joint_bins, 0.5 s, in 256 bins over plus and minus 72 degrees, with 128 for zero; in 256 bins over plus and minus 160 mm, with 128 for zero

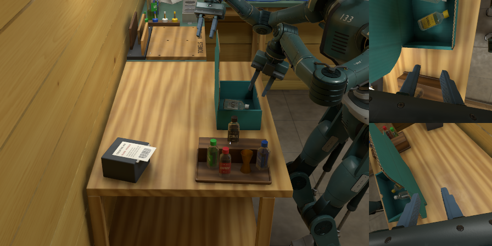R joints 51 43 -18 95 -95 96 -31, 527 -239 256, 29 60 -74, 90 -44 0, 40. L joints 86 37 -82 127 -108 92 -24, 399 85 177, 33 -8 -94, -87 36 -34, 38. Torso joints 426. Base. Camera 798 1414 874, -10 -85 -52, -99 12 -1

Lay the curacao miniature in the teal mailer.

128 128 128 128 128 128 128 93 123 148 133 137 125 126 154 88 128 128 128 128
